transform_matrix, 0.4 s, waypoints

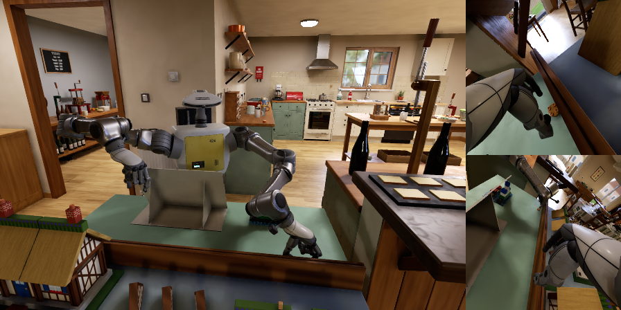R 463 -359 259, -2 -1 -100, 71 70 -2, 34, tips 13 16 134, 16 86 135, 7 47 80, -11 43 71. L 806 132 43, -1 1 -100, -52 -85 0, 29, tips 15 -19 122, 17 -82 124, 6 -47 80, -11 -43 72. Base. Camera 1336 -342 637, -88 37 -30, 38 92 0
right matrix: -0.701 0.713 -0.016 0.463 0.713 0.701 -0.014 -0.359 0.001 -0.022 -1.000 0.259; gripper: 0.034; thumb: 0.013 0.016 0.134; index: 0.016 0.086 0.135; middle: 0.007 0.047 0.080; ring: -0.011 0.043 0.071
left matrix: 0.852 -0.523 -0.008 0.806 -0.523 -0.852 0.005 0.132 -0.010 0.000 -1.000 0.043; gripper: 0.029; thumb: 0.015 -0.019 0.122; index: 0.017 -0.082 0.124; middle: 0.006 -0.047 0.080; ring: -0.011 -0.043 0.072
base: 0.000 0.000 0.000

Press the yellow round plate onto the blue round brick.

right matrix: -0.701 0.713 -0.017 0.463 0.713 0.701 -0.013 -0.358 0.002 -0.021 -1.000 0.259; gripper: 0.035; index: 0.016 0.086 0.136
left matrix: 0.851 -0.525 0.001 0.806 -0.525 -0.851 0.008 0.132 -0.003 -0.008 -1.000 0.037; gripper: 0.030; thumb: 0.014 -0.019 0.122; index: 0.016 -0.082 0.123; middle: 0.007 -0.047 0.081; ring: -0.011 -0.043 0.071
